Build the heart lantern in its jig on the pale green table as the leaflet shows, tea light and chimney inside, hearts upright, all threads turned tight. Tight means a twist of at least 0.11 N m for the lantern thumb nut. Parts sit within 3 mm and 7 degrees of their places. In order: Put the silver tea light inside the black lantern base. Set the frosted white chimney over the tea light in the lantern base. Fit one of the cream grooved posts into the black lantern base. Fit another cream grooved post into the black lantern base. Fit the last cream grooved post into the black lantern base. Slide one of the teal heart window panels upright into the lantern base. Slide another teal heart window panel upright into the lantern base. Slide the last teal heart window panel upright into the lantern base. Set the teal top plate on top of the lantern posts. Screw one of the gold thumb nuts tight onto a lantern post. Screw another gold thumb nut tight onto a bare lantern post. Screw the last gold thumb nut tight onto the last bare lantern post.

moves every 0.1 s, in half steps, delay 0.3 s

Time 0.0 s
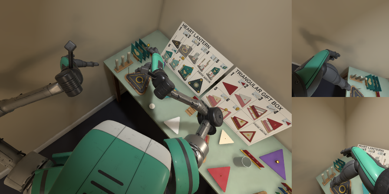C566 R511644357445566551541469586096t515488623i521606624m504606625r487607622l472604602e597670298 L449637346537565566592484465096t515512623i521394624m504394625r487393622l472396602e382625270

hold
Rm500498500
Ri498500500m500481499r500489501l500498501
Ri496500500m500456485r500458494l502476507
Ri495500500m502444462r502436467l506446496
Rm502458456r503448447l507438468
Ri498500500m502481468r502475456l504461454
Rl502488462
Rm500499493
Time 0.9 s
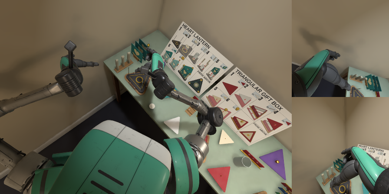C566 R511644357445566551541469586076t515488623i517605624m505553600r488551604l476564606e597670298 L449637346537565566592484465096t515512623i521394624m504394625r487393622l472396602e382625270

Rm500500495r500501495l501500494
Rr500500498l500500498 L506502499498502499500
Rr500500498 L517506498498506496500
Rr500500498 L540518499498514490500
Rr500500498 L562532499494522485500
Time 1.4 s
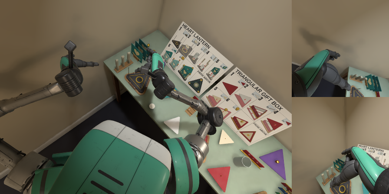C566 R511644357445566551541469586072t515488623i516605624m506544575r490540568l479539560e597670298 L449637346537565566592484465096t515512623i521394624m504394625r487393622l472396602e382625270

Rr500501499 L583544496491530480500
Rr500501499 L597548489486536476500
L603548481484538472500
L607548474484538469500
L607544464482536465500e511532524
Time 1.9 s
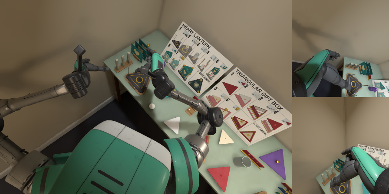C566 R511644357445566551541469586072t515488623i516605624m506544574r490540567l478539560e597670298 L465644345555563555582471450096t515512623i521394624m504394625r487393622l472396602e383628273

L606538455479536462500e511530522
L601532449477536458500
L599524442476534457500
L592516435474532456500
L586506433473530454500
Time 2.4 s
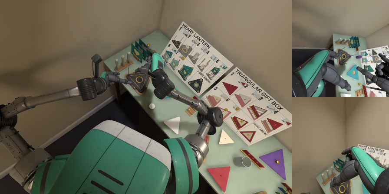C566 R511644357445566551541469586072t515488623i516605624m506544574r490540566l478539560e597670298 L493655336585548523550442436096t515512623i521394624m504394625r487393622l472396602e387635280

L576498433468528453500
L567490434467526452500
L555482436467524452500
L545474441466520454500
L533468450463518454500
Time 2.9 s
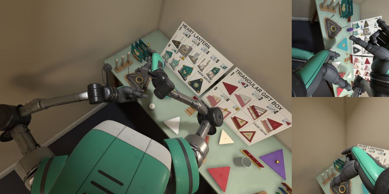C566 R511644357445566551541469586072t515488623i516605624m506544574r490540566l478539560e597670298 L516656318599512491505415447096t515512623i521394624m504394625r487393622l472396602e390647285

L524466455461516453500
L514464465461512453500
L506464471460510454500
L495464481459510456500
L486466489457510457500
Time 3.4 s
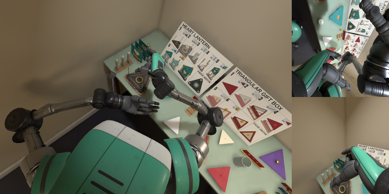C566 R511644357445566551541469586072t515488623i516605624m506544574r490540566l478539560e597670298 L525647304592466480462410478096t515512623i521394624m504394625r487393622l472396602e393663286

L477470497457508457500
L469474503456506456500
L461480510455506458500
L455486514455506458500
L445496520456506459500
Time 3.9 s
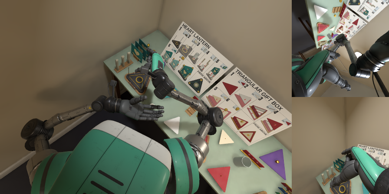C566 R511644358445566551541469586072t515488623i516605624m506544574r490540566l478539560e597670298 L521637302570429494430430513096t515512623i521394624m504394625r487393622l472396602e397683279

L437506521455506458500
L428516521456506456500
L421524521457504455500
L411536517460502454500
L402546513464500452500
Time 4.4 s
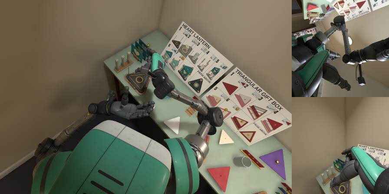C566 R511644358445566551541469586072t515488623i516605624m506544574r490540566l478539560e597670298 L506635307541413525413470538096t515512623i521394624m504394625r487393622l472396602e404705261

L397552503467498452500
L394554496471496453500
L395556486477492455500
L397558478481488456500
L397556468485484459500
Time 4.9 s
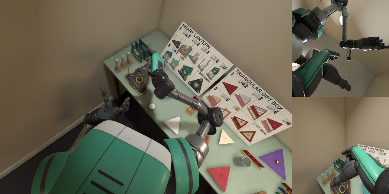C566 R511644357445566551541469586072t515488623i516605624m506544574r490540566l478539560e597670298 L481646312507417555411519541096t515512623i521394624m504394625r487393622l472396602e413716229

L399554459489482463500e535470400
L400550452492480465500
L403548444494476469500
L407544437496474471500
L409542431499472473500
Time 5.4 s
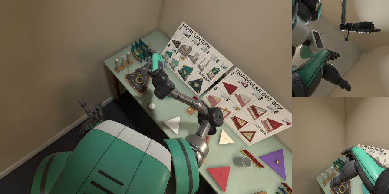C566 R511644357445566551541469586072t515488623i516605624m506544574r490540566l478539560e597670298 L454661305474429566420554526096t515512623i521394624m504394625r487393622l472396602e423712200

L411538425499470476500e529448436
L415534420499468479500e510444444
L422528421501468483500e511446449
L434522426503470487500e507452459
L451514439503476490500e497462472
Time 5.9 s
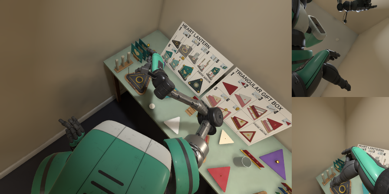C566 R511644357445566551541469586072t515488623i516605624m506544574r490540566l478539560e597670298 L429673288445441559430572506096t515512623i521394624m504394625r487393622l472396602e431700180

L469508459502482491500e497476485
L482504478e501488493
Le503498500
L498500499502498501500
hold
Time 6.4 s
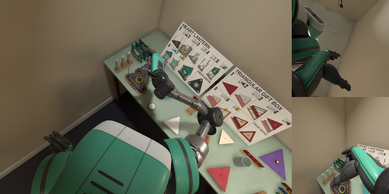C566 R511644357445566551541469586072t515488623i516605624m506544574r490540566l478539560e597670298 L415677272429447546438578493096t515512623i521394624m504394625r487393622l472396602e430688171

hold
R503502500500498497500t500506501i499495501
R508508499498496493500t500511501i499489501
R516522500493490484500t500511501i500488501
R524536502490482474500t500513500i500487500
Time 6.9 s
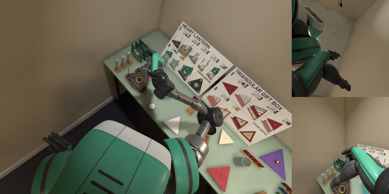C566 R511644357445566551541469586072t515488623i516605624m506544574r490540566l478539560e597670298 L414677272429447545437578493096t515512623i521394624m504394625r487393622l472396602e431688170

R534546499487474466500t500513500i500487500
R541552495486466460500t500513500i500488500
R543554489487462459500t500507500i500493500
R543552486489458460500t501517499i502483499m500500497r500500498l501500498
R540548483491456464500t500499500i500499500m501500500r500499500l501500500
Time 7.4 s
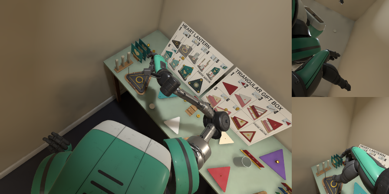C566 R517653357454580537521469593042t515507624i515585625m506544574r490540566l478539560e603668293 L414677272429447545437578493096t515512623i521394624m504394625r487393622l472396602e431688170

R536544481494456467500t500510499i500490499m500500499r500500499l500500499
R535538479496456471500t499494500i499508500m500500502r500500501l500500501
R532536480497456472500
R528536479499454473500
R524534481501454477500
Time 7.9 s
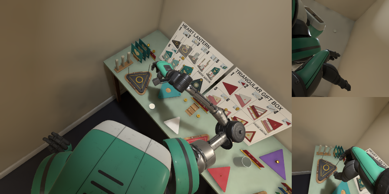C566 R528667352474595517476477594025t515518624i515573625m506544573r490540565l479539559e613662281 L414677272429446545437578493096t515512623i521394624m504394625r487393622l472396602e431688170

R521534481502454478500
R520534482504454480500
R517536483504454483500
R512538482505452484500
R508544481507450485500
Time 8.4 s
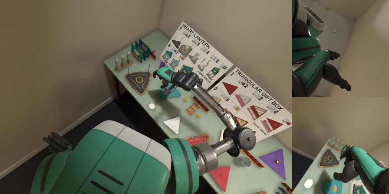C566 R535676347490599510437486576034t515513624i515580625m506544574r490540566l479539560e618657272 L414677272429447545437578493096t515512623i521394624m504394625r487393622l472396602e431688170

R505546481509450486500
R504552480507450488500
R498556477506448489500
R493562474508446491500
R490568471508444494500
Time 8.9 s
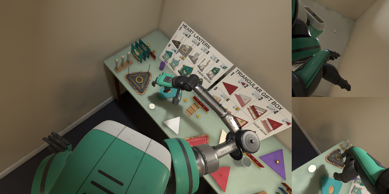C566 R538687342499599514410493542034t515513624i515580625m506544574r490540566l479539560e619655269 L414677272429447545437578493096t515512623i521394624m504394625r487393622l472396602e431688170

R487580469507448495500
R483592468505452497500e494528508
R484596472504462498500
R488592480503474500500
R495576488501486498500
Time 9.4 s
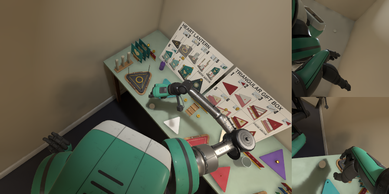C566 R536705335498598519400498496034t515513624i515580625m506544574r490540566l479539560e618659269 L414677272429447545437578493096t515512623i521394624m504394625r487393622l472396602e431688170

R498552496
R500528500
hold
hold
hold
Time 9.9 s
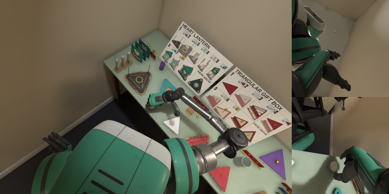C566 R534724332495598521402500480034t515513624i515580625m506544574r490540566l479539560e617667270 L414677272429447545437578493096t515512623i521394624m504394625r487393622l472396602e431688170

hold
hold
R500498500
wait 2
R500500500
R500512500
R501524498500502500500
R501530498
R504528498
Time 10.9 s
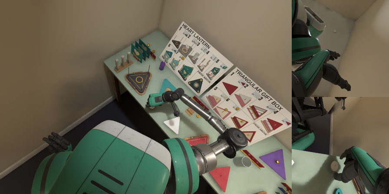C566 R534725332495598521402500480034t515513624i515580625m506544574r490540566l479539560e616667270 L414677272429447545437578493096t515512623i521394624m504394625r487393622l472396602e431688170

R501518498
hold
hold
R500498500t500504500i500497500
Rt500510500i500492500
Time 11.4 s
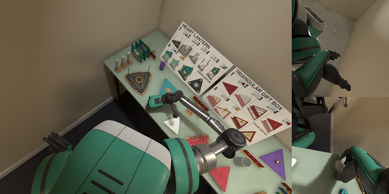C566 R534731332496598521402500481034t515513624i515580625m506544574r490540566l479539560e616669270 L414677272429447545437578493096t515512623i521394624m504394625r487393622l472396602e431688170

Rt500502500i500498500
Rt500505500i500495500m500500498r500500499l500500499
Rt501500500i500499500m500500499r500500501l501500500
Rt500503500i500496500m500500501r500500501
Rt500504500i500496500m500500501l500500501
hold
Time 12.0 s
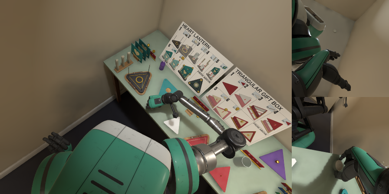C566 R534731332496598521402500481025t515519624i515575625m506544574r490540566l478539559e616669270 L414677272429447545437578493096t515512623i521394624m504394625r487393622l472396602e431688170

Rt500504500i500496500r500500499
Rt500502500i500498500l500500499
Rt501506499i501494499m500500497r500500497l501500497
Rt501507498i501492498r500500497
R500498500t501509498i501491498m500500497r500500497l501501497
R500484500m500500497r500500497l501501497
R500470500t500509499m500500497r500500497
R500462500m500500497r500500497l500500498
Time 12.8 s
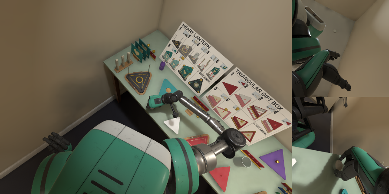C566 R534731332496598521402500481020t515523624i516571625m506544572r490540564l479539557e616669270 L414677272429447545437578493096t515512623i521394624m504394625r487393622l472396602e431688170

R500466500m500500497r500500497l500500498
R500478500
Rm500500497r500501497l500501498
hold
Rm500500497l500501498
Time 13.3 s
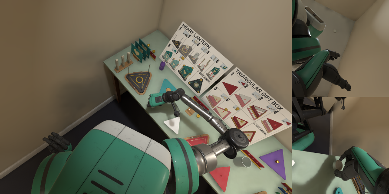C566 R534724331496598521402500481019t515523624i515571625m506544567r490540559l479540554e617666270 L414677272429447545437578493096t515512623i521394624m504394625r487393622l472396602e431688170

hold
Rm500501498r500501499l500501499
R500488500
R500466500
R497438503t501509498r499502499
R495414509
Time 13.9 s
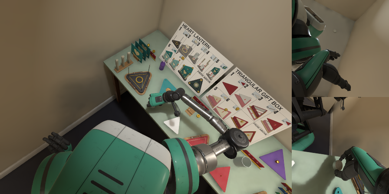C566 R534723331496598521402500481020t515523624i515571625m506544563r490541557l478542551e617666270 L414677272429447545437578493096t515512623i521394624m504394625r487393622l472396602e431688170

R487406525
R476412548
R467426571
R460442586
R455454593e424522593
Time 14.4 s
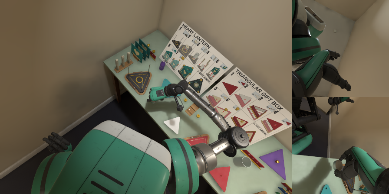C566 R532705335496598521402500481020t515523624i515571625m506545563r490543556l478542551e616664272 L414677272429446545437578493096t515512623i521394624m504394625r487393622l472396602e431688170

R453460596
R454466597501502498500
R453478598
R456502595
R462536585
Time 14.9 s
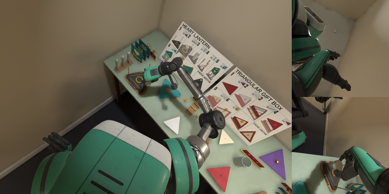C566 R522691358496598520402499481020t515523624i515571625m506545563r490543556l478542551e599672294 L414677272429447545437578493096t515512623i521394624m504394625r487393622l472396602e431688170

R472572562504500498500
R486596535
R497610513503500500500
R502608504
R502590501e501528486
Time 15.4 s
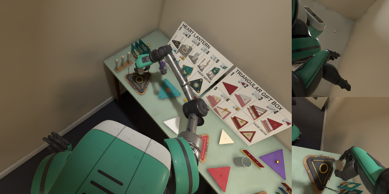C566 R512698378497598520402501481020t515523624i515571625m506545563r490543556l478542551e580672308 L414677272428447545437578493096t515512623i521394624m504394625r487393622l472396602e431688170

R500566500
R503540500
R501518498
hold
hold
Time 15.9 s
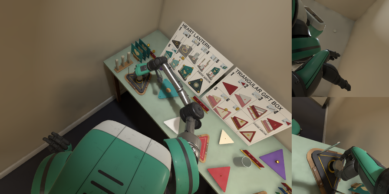C566 R512721379497598521402501481020t515523624i515571625m506545563r490543556l478542551e578680306 L414677272429447545437578493096t515512623i521394624m504394625r487393622l472396602e431688170

R500500500
R500504500
R500508500
R500510500
R500510500499500502500
R500510500
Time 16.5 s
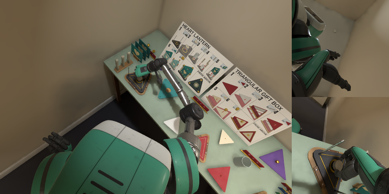C566 R512723379497598521402501481020t515523624i515571625m506545563r490543556l478542551e578681305 L414677272429447545437578493096t515512623i521394624m504394625r487393622l472396602e431688170

R500510500
R500510500
R500510500
R500506500
hold
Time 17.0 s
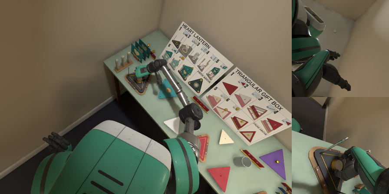C566 R512725379496598520402500481020t515523624i515571625m506545563r490543556l478542551e578682305 L414677272429447545437578493096t515512623i521394624m504394625r487393622l472396602e431688170

R500500500
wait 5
Rt500505499i500495499
Rt500501500i500499500
Rt500499500i500501500
Rt500498500i500502500
Rt500498500i500502500
Rt500497500i500502500
Rt500496500i500503500m500500501r500499501l500500501
Rm500499505r500498504l500498504
R501498498m500499506r500499503l500499503
Ri500501500m500500506r500499506l501498505
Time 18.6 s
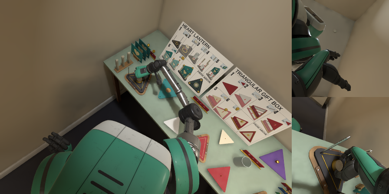C566 R512726379496598521402500481024t515520624i515574625m506545563r490543556l478542551e577682305 L414677272429447545437578493096t515512623i521394624m504394625r487393622l472396602e431688170

R500492500t500499500m500500506l500500503
R500474500m500500505r500500504l500500503
R513454500503502500500t500495500i500505500m500500504r500500502l500500502
R541446500509510502500t500490500i500510500m500500502r500500502
R568446499515516504500t500486500i500514500
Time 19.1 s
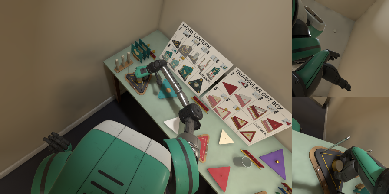C566 R512726379496598520402500481028t515517624i515576625m506544570r490541562l478540556e577682305 L414677272429447545437578493096t515512623i521394624m504394625r487393622l472396602e431688170

R589454498519520505500r500500502l501500501
R599458493519522505500r500499501
R602464486517522504500r500499501
R600468473515522504500l500499501
R597476458512522502500e585456415
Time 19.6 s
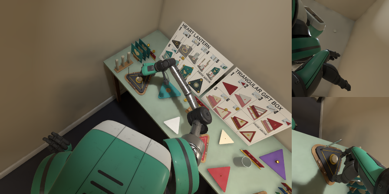C566 R524714379496595530400499491048t515504624i515590625m506544574r490541565l478540558e590680299 L414677272429446545437578493096t515512623i521394624m504394625r487393622l472396602e431688170

R593482447507520501500e582438409
R589486436503520500500l501500500e574416406
R583492431500518500500e564388405
R578494427498518499500
R574496426498516499500
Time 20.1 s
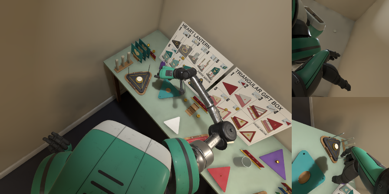C566 R550706371501591542401497510051t515502624i515591625m506544574r490540566l478539560e612670278 L414677272429446545437578493096t515512623i521394624m504394625r487393622l472396602e431688170

R570496428498516499500
R565496437498516499500
R552498452498512499500
R534500468498508499500
hold
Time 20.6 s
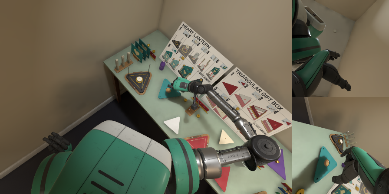C566 R569705353508591541403497525051t515502624i515591625m506544574r490540566l479539559e621634257 L414677272429446545437578493096t515512623i521394624m504394625r487393622l472396602e431688170

R504500495
hold
hold
B501502498
B507508490
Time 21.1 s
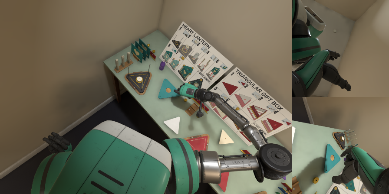C566 R577705345512591540405498532051t515502624i515591625m506544574r490540566l479539559e619625249 L414677272429447545437578493096t515512623i521394624m504394625r487393622l472396602e431688170

B517517478
B527527464
B535535453
B541541445
B545545441
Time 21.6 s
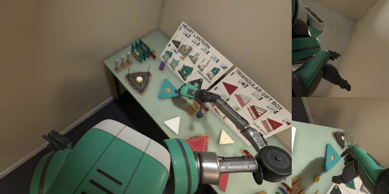C566 R578704344512591540406498534051t515502624i515591625m506544574r490540566l479539559e616625248 L413677276430446547437577495096t515512623i521394624m504394625r487393622l472396602e426688175

B546545439
B544543441
B540539448
B532533457
B523524468
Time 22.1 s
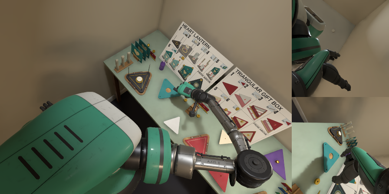C566 R576704347520591537414498552051t515502624i515591625m506544574r490540566l479539559e596625243 L401677311440447560437578507096t515512623i521394624m504394625r487393622l472396602e394688208

B513514482
hold
hold
hold
hold
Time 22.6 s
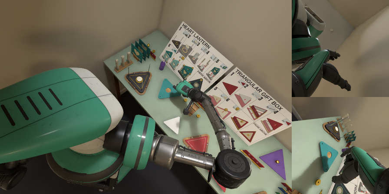C566 R575704348525591533422499563051t515502624i515591625m506544574r490540566l479539559e581625243 L396678337449447567439578515096t515512623i521394624m504394625r487393622l472396602e377688236

hold
hold
hold
hold
R515496481500506500500
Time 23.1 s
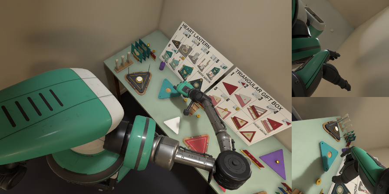C566 R575705348525591533422498563051t515502624i515591625m506544574r490540566l479539559e581625243 L397677337449447567439578515096t515512623i521394624m504394625r487393622l472396602e377688236

R532494464498510499500
R552492442498516499500
R564490428498520499500
R574488419498524499500
R577488416496524499500
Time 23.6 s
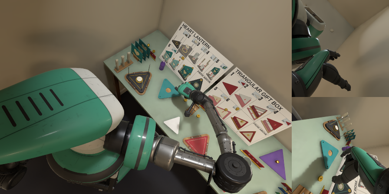C566 R578704344527591532425499566051t515502624i515591625m506544574r490540566l479539559e579623240 L397677337449447567439578515096t515512623i521394624m504394625r487393622l472396602e377688236

R577488416496526499500e460496444
R576490417496526499500e464512442
R576490417496524499500e468512451
R577490416497524500500e470512457
R577494416497524500500e474516463
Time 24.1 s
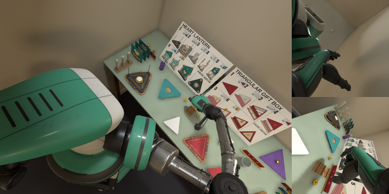C566 R597701324533591525439501579051t515502624i515591625m506544574r490540566l479539559e570620225 L397677336449446567439578515096t515512623i521394624m504394625r487393622l472396602e377688236

R577496416496524502500e479516472
R577498416496524505500
R578500417498524506500e490524481
R578500417498524506500e497528485
R577502416498522506500e504524493
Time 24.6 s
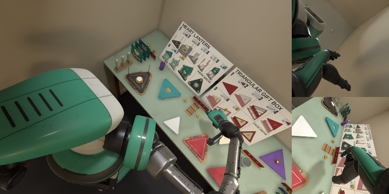C566 R617699302537592515458502591051t515502624i515591625m506544574r490540566l479539559e562624214 L397677336449446567439578515096t515512623i521394624m504394625r487393622l472396602e377688236

R577504416499522507500e509516502
R578506417499524507500e515528504
R580508418498524509500e519538508
R578510417500524510500e529538516
R580510415500522510500e532538524
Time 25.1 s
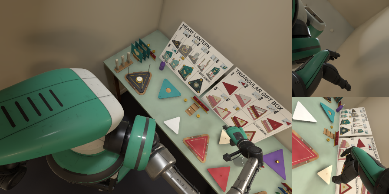C566 R637700280533594507477501597051t515502624i515591625m506544574r490540566l479539559e562630211 L397677336449446567439578515096t515512623i521394624m504394625r487393622l472396602e377688236

R578510417498522509500e537540533
R575516421498522509500e546544545
R565524430498520509500e548550555
R542530455499512504500
R519534480499506502500
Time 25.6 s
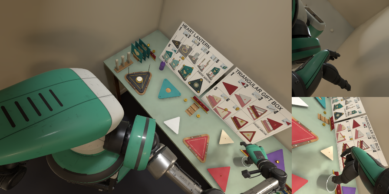C566 R657703258525597501497499600051t515502624i515591625m506544574r490540566l479539559e569641216 L397677336449446567439578516096t515512623i521394624m504394625r487393622l472396602e377688236

R505522497
R500508500
hold
hold
hold
